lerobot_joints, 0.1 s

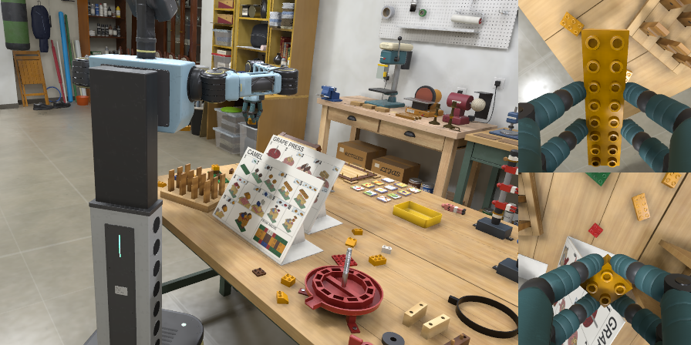R joints 97 57 -94 96 94 -92 56, 502 -283 1101, 0 0 -100, 95 -31 0, 4, tips 19 -8 131, 19 12 130, -19 12 130, -19 -11 130. L joints 81 25 -84 103 83 -94 94, 431 41 1051, 0 0 -100, -96 -29 0, 25, tips 18 21 130, 19 -21 131, -19 -21 131, -19 21 131. Torso joints 802. Base. Camera -1329 -650 1501, 93 16 -33, 19 -98 7
{"right_j1.pos": 97.4, "right_j2.pos": 57.3, "right_j3.pos": -93.8, "right_j4.pos": 96.0, "right_j5.pos": 94.1, "right_j6.pos": -91.9, "right_j7.pos": 56.4, "right_grip.pos": 3, "right_thumb_x.pos": 18.8, "right_thumb_y.pos": -7.9, "right_thumb_z.pos": 131.1, "right_index_x.pos": 18.6, "right_index_y.pos": 12.1, "right_index_z.pos": 130.2, "right_middle_x.pos": -18.6, "right_middle_y.pos": 12.3, "right_middle_z.pos": 129.8, "right_ring_x.pos": -18.6, "right_ring_y.pos": -10.9, "right_ring_z.pos": 129.8, "left_j1.pos": 81.4, "left_j2.pos": 25.5, "left_j3.pos": -83.8, "left_j4.pos": 102.8, "left_j5.pos": 82.6, "left_j6.pos": -94.1, "left_j7.pos": 93.7, "left_grip.pos": 22, "left_thumb_x.pos": 18.3, "left_thumb_y.pos": 20.5, "left_thumb_z.pos": 130.1, "left_index_x.pos": 18.6, "left_index_y.pos": -20.8, "left_index_z.pos": 130.8, "left_middle_x.pos": -18.6, "left_middle_y.pos": -20.7, "left_middle_z.pos": 130.9, "left_ring_x.pos": -18.6, "left_ring_y.pos": 20.6, "left_ring_z.pos": 130.6, "t1.pos": 802.4, "forward.pos": 0.0, "left.pos": 0.0, "turn_left.pos": 0.0}

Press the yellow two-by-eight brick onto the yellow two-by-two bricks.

{"right_j1.pos": 97.5, "right_j2.pos": 57.6, "right_j3.pos": -93.8, "right_j4.pos": 96.3, "right_j5.pos": 94.1, "right_j6.pos": -91.8, "right_j7.pos": 56.4, "right_grip.pos": 0, "right_thumb_x.pos": 17.0, "right_thumb_y.pos": 3.1, "right_thumb_z.pos": 126.0, "right_index_x.pos": 21.6, "right_index_y.pos": -4.1, "right_index_z.pos": 122.4, "right_middle_x.pos": -15.6, "right_middle_y.pos": -9.4, "right_middle_z.pos": 119.0, "right_ring_x.pos": -15.6, "right_ring_y.pos": 10.1, "right_ring_z.pos": 118.4, "left_j1.pos": 81.4, "left_j2.pos": 25.4, "left_j3.pos": -83.8, "left_j4.pos": 103.0, "left_j5.pos": 82.6, "left_j6.pos": -94.1, "left_j7.pos": 93.9, "left_grip.pos": 9, "left_thumb_x.pos": 18.9, "left_thumb_y.pos": 0.7, "left_thumb_z.pos": 122.3, "left_index_x.pos": 18.6, "left_index_y.pos": 11.1, "left_index_z.pos": 114.8, "left_middle_x.pos": -18.6, "left_middle_y.pos": 11.3, "left_middle_z.pos": 114.9, "left_ring_x.pos": -18.6, "left_ring_y.pos": -10.3, "left_ring_z.pos": 115.6, "t1.pos": 802.4, "forward.pos": 1.0, "left.pos": 0.1, "turn_left.pos": 0.2}
